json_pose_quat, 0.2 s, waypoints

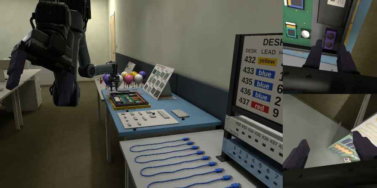R -14 -708 390, -10 -67 -74, 75 43 -49, 94. L 320 599 76, 0 -1 -100, -100 0 0, 34. Base. Camera 68 -1146 490, 27 93 -25, 96 -27 1
{"right": {"position": [-0.014, -0.708, 0.390], "rotation": [0.107, 0.406, 0.839, -0.346], "gripper": 0.094}, "left": {"position": [0.320, 0.599, 0.076], "rotation": [0.002, 0.708, -0.706, 0.002], "gripper": 0.034}, "base": [0.000, 0.000, 0.000]}

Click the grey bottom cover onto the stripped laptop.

{"right": {"position": [-0.014, -0.706, 0.389], "rotation": [0.106, 0.406, 0.839, -0.345]}, "left": {"position": [0.320, 0.601, 0.077], "rotation": [0.001, 0.708, -0.707, 0.002]}, "base": [0.004, 0.026, 0.000]}
